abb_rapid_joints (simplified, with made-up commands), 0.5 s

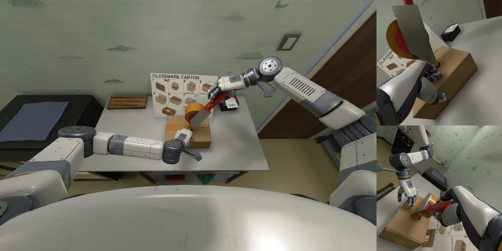R joints 62 51 -64 95 122 -61 -63, 518 -125 328, 0 36 -93, 0 93 36, 17, tips 15 35 123, 21 66 125, 4 67 124, -13 56 120, -27 63 109. L joints 51 30 -102 116 -4 -72 87, 420 2 114, 18 -6 -98, -92 33 -19, 42, tips 15 -19 124, 21 -75 126, 4 -75 125, -12 -76 122, -28 -78 109. Torso joints 889. Base. Head 0 57. Camera 118 1 747, 54 0 -84, 0 -100 0
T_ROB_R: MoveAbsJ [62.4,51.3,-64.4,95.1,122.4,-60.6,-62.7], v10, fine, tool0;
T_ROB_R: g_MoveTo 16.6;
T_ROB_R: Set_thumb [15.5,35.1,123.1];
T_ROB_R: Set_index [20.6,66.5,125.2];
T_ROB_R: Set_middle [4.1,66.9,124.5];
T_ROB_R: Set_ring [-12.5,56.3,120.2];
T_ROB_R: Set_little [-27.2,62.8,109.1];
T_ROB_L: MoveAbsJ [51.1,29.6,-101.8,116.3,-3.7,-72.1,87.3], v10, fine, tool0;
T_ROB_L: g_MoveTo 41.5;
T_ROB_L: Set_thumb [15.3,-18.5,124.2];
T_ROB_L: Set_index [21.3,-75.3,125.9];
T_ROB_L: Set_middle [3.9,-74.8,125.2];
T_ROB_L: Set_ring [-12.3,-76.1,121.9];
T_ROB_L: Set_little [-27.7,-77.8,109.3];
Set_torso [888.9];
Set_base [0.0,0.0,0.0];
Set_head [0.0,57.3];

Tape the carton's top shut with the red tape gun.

T_ROB_R: MoveAbsJ [57.6,57.4,-59.9,88.8,130.9,-67.9,-75.0], v150, fine, tool0;
T_ROB_R: g_MoveTo 2.0;
T_ROB_R: Set_thumb [19.5,67.0,107.1];
T_ROB_R: Set_index [20.4,41.8,115.6];
T_ROB_R: Set_middle [5.0,50.2,116.8];
T_ROB_R: Set_ring [-12.5,56.1,120.2];
T_ROB_R: Set_little [-27.2,62.8,109.2];
T_ROB_L: MoveAbsJ [51.2,29.3,-101.8,115.4,-2.5,-71.5,87.1], v10, fine, tool0;
T_ROB_L: g_MoveTo 43.0;
T_ROB_L: Set_thumb [15.4,-18.3,124.2];
T_ROB_L: Set_index [20.8,-75.1,125.2];
T_ROB_L: Set_middle [3.9,-76.8,126.2];
T_ROB_L: Set_ring [-12.3,-76.2,121.9];
T_ROB_L: Set_little [-27.6,-77.8,109.3];
